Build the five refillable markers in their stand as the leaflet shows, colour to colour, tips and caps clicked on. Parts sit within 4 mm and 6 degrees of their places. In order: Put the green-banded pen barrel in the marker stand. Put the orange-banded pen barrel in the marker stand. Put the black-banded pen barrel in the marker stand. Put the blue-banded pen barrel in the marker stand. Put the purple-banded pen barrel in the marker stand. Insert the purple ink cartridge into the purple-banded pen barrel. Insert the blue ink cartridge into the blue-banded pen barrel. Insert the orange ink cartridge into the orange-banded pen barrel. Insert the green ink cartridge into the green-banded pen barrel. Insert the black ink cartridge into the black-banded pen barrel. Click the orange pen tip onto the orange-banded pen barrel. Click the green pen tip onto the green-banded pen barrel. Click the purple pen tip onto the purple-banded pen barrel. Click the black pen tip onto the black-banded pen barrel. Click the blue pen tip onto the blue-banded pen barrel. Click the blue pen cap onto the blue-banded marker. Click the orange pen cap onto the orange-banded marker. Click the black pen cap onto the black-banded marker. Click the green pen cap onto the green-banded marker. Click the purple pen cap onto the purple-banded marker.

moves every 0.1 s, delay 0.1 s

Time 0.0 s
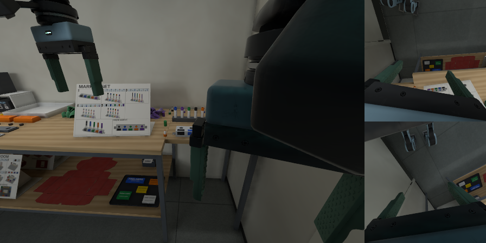C523 R520538274500600499407500536110e588510252 L440518330500600500406500534110e394491274 E521524

hold
R500498500 L500498500
R500493499e498503505 L500493499e500493498
R500486499e496502508 L500486499e501485496
R500481499e495497507 L500480499e501479496
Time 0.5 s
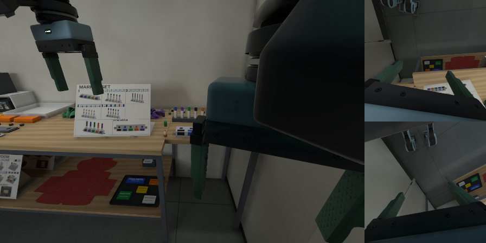C523 R520537274500600499407500536110e588513254 L440518331500600500406500534110e395491274 E521524

R500477500e494491505 L500476499e502477496
R499472500501500500500e493486503 L500472500501500500500e504475496
R500475500e495484500 L500475500e504477497
R500479500e497482498 L500478500e503479498
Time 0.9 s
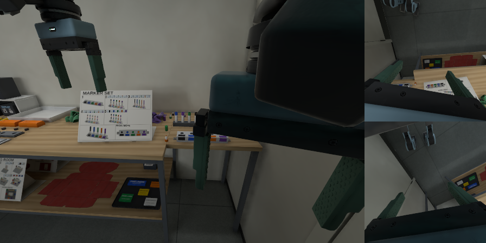C523 R521536276500600500407500536110e586517258 L441516333500600501406499534110e397490276 E521524

R500480500e498481497 L500480500e502480498
R500480500e498480497 L500481500e502480498
R500480500e498480497 L499480500e502480498
R500481500e499480497 L500480500e501480498
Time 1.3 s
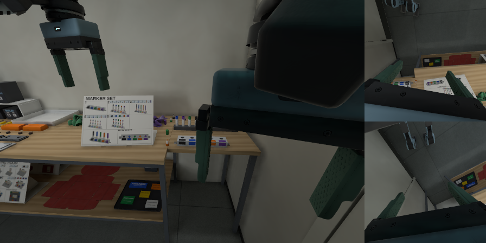C523 R522536278500600500407500536110e586517258 L442516335500600501406499534110e399490277 E521524

R500479500e498478497 L500479500e502479498
R500479500e498478496 L500479500e502479498
R500480500e499479497 L500480500e502480498
R500480500e499480497 L500480500e501480499
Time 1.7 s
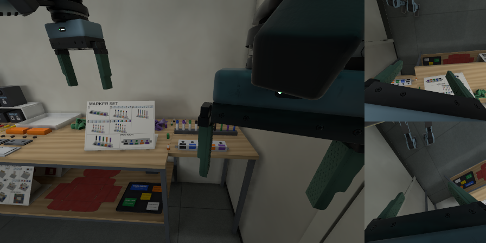C523 R522536280500600500407500536110e587518259 L442516337500600501406499534110e400491278 E521524

R500479500e498479497 L500479501e502479499
R500480500e498479497 L500480501e502478499
R500484501e499481497 L500484501e500479499
R500489501e501485497 L501489501e499482499
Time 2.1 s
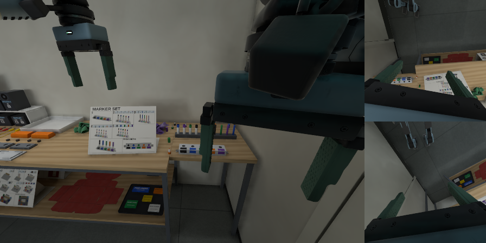C523 R523537283500600500407500536110e587519261 L443517340500600501406499534110e402492281 E521524

R501495501499500500500 L501496502499500500500e500491501
R501500501
hold
hold
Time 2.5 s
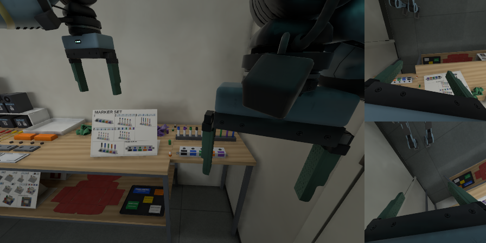C523 R524540285500600499407500536110e588520262 L444520342500600500406500534110e403492283 E521524

hold
L500499499
L500500500 B501501500
B504503501
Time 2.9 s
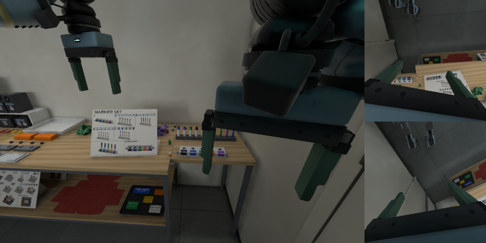C523 R524540285500600499407500536110e588520262 L444520342500600500406500534110e403492283 E521524

B507507501
B511510502
B515514502
B518517503
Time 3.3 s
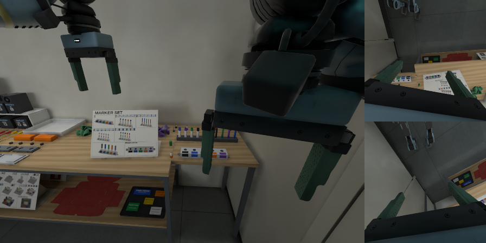C523 R524540285500600499407500536110e589520261 L444520342500600500406500534110e403492282 E521524

B521519504
B524522504
B527525504
B530528505
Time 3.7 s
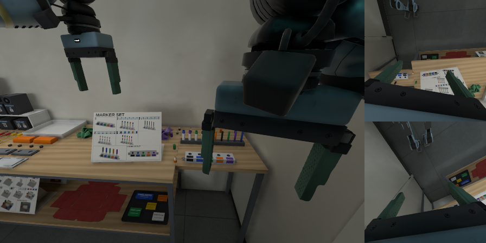C523 R524540285500600499407500536110e589520260 L444520342500600500406500534110e403492281 E521524

B533530506
B535532506
B536533506
B538535506
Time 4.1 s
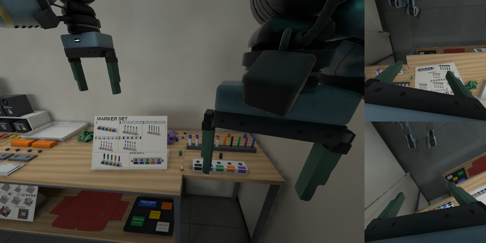C523 R524540285500600499407500536110e588520262 L444520342500600500406500534110e403492283 E521524

B540537507
B542538507
B542539507
B543540507
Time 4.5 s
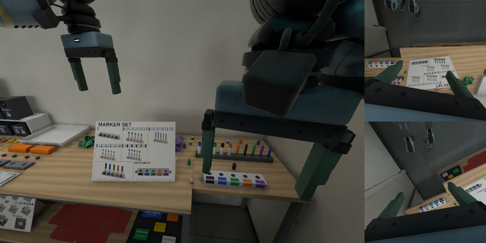C523 R524540285500600499407500536110e588520261 L444520342500600500406500534110e403492282 E521524

B543540507
B544540507
B543540507
B543540508
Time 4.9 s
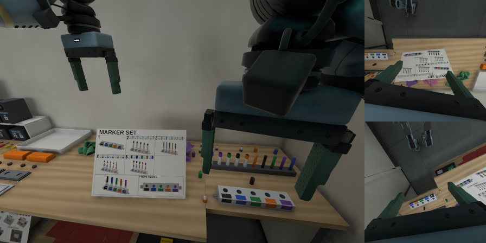C523 R524539285500600499407500536110e590520258 L444520342500600500406500534110e404492280 E521524

B542539508
B541538507
B540536506
B538535506
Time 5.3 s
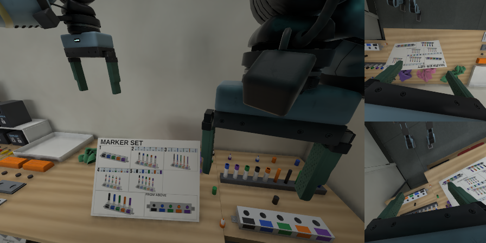C523 R524539285500600499407500536110e588520261 L444520342500600500406500534110e403492282 E521524

B536534506
B534532506
B532529505
B529527505
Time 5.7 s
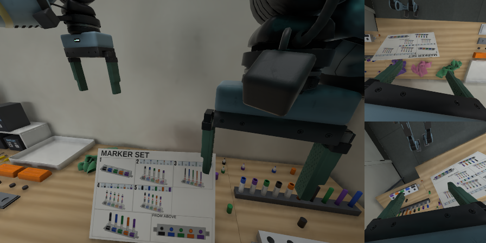C524 R524539285500600499407500536110e589520261 L444520342500600500406500534110e403492282 E521524

B527524505
B524521504
B521519503
B517516503
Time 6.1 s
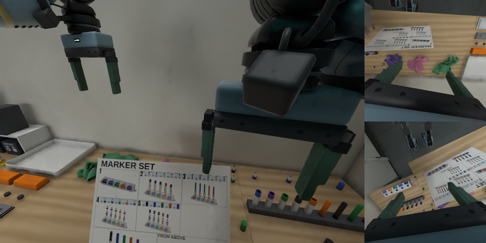C524 R524539285500600499407500536110e588520261 L444520342500600500406500534110e403492282 E521524

B514513503
B510510502
B507506501
hold
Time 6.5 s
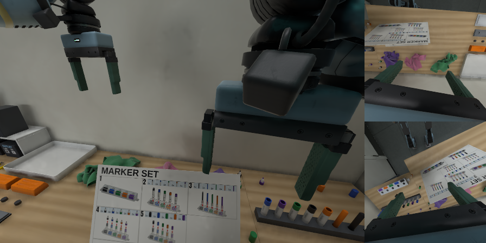C524 R524539285500600499407500536110e589520261 L444520342500600500406500534110e403492282 E521524

hold
hold
hold
hold
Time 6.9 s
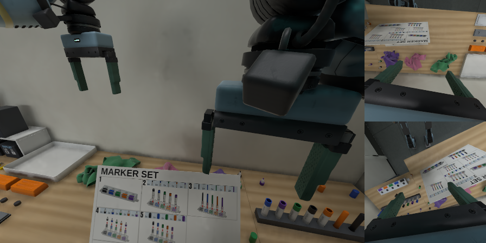C523 R524539285500600499407500536110e588520262 L444520342500600500406500534110e403492283 E521524

hold
hold
hold
E496501
E478508
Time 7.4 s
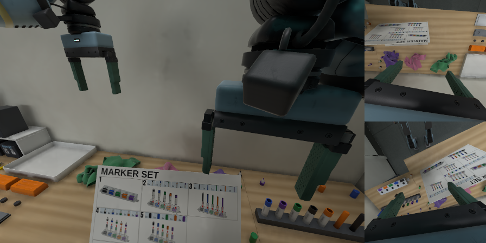C523 R524539285500600499407500535110e588520262 L444520342500600500406500534110e403492283 E521524

E447519
E413532
E384542
E368547
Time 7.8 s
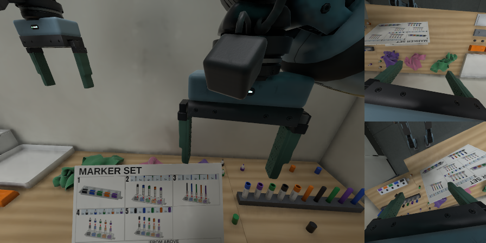C528 R510537290500600499401500513110e577518282 L419518326500600500401500511110e392490258 E507529

E368547
E383542
E413532
hold
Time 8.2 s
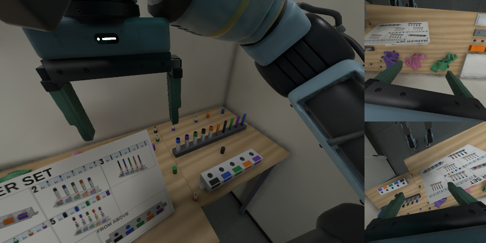C538 R479533288501600499407500464110e542514313 L381514277500600500407500463110e390486205 E479539

hold
hold
hold
hold
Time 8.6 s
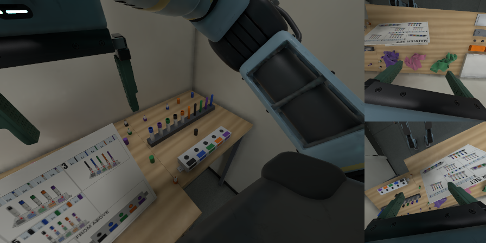C542 R469532284501600499414500449110e527512319 L374512256500600500415500448110e396484187 E469542

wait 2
R502501511500506500460e511496503
R505501524499512499460e522491505
R509502538498521499460e533486506
R511505546497529500460e540481504
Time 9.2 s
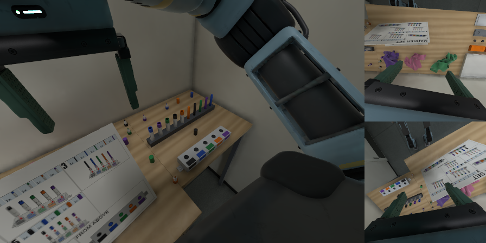C542 R470532290501600498409501460084e535508321 L374512256500600500415500448110e396484187 E469542

R513508550497535500460e542482502
R514511550497539500470e535493504
R514514548497541501500e529505508
R514517546497542501500e527510509
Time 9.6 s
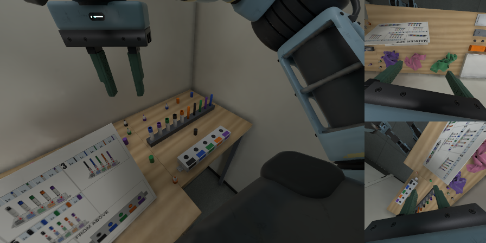C542 R476536311499600493401500512033e550505323 L375512256500600500415500448110e396484187 E469542

R515521543497542502500e527512509
R515523540497542502500e527513508
R515525537497542503500e527514507
R515527535498542503500e528513505
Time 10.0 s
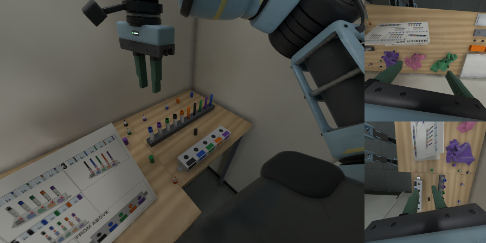C542 R482546330492599491427500569033e562511326 L374512256500600500415500448110e396484187 E469542

R516530533498542503500e528517505
R516532531499542504500
R517535529500542504500
R517536526500542504500
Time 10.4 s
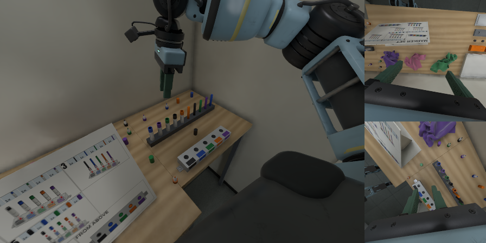C542 R489559343483598497481500598033e574518328 L375512256500600500415500448110e396484187 E469542

R518538524500543504500
R519540523501543504500
R519541521501541503500e519511498
R518540518502538503500
